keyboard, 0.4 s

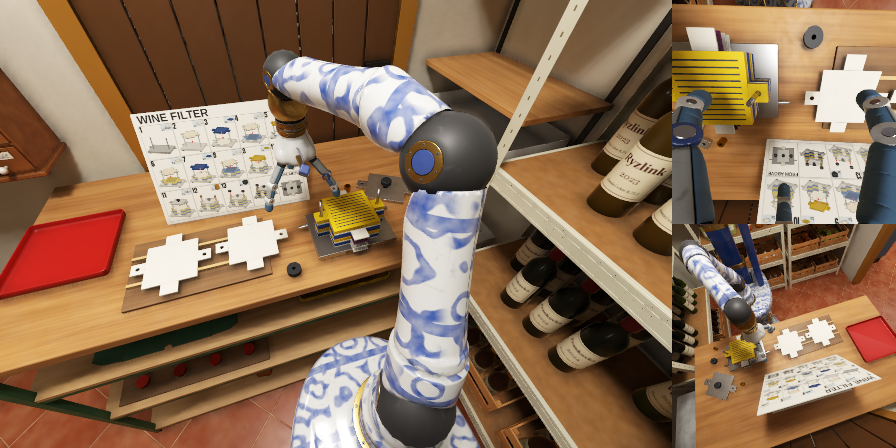R -89 425 502, -1 100 1, -98 -1 20, 142, tips 0 -90 142, 79 45 142, -78 45 141. Base. Camera 593, 0 74 67, 100 0 0

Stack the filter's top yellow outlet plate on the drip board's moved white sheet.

> d83 w16 i1 j1
